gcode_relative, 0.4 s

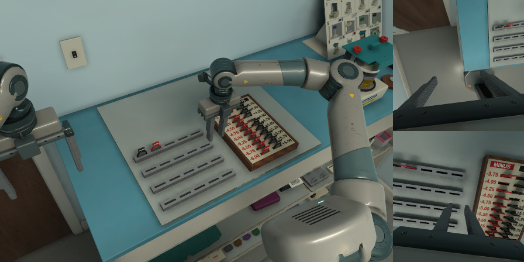R 581 -198 104, -1 -1 -100, -1 -100 1, 36. L 502 319 328, 0 0 -100, 0 -100 0, 128. Base. Camera 21 271 917, 55 -38 -74, -52 -85 5

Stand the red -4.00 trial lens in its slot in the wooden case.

T1 G91 G1 X47.7 Y86.2 Z-3.9
T2 G91 G1 X0.0 Y0.3 Z-0.1
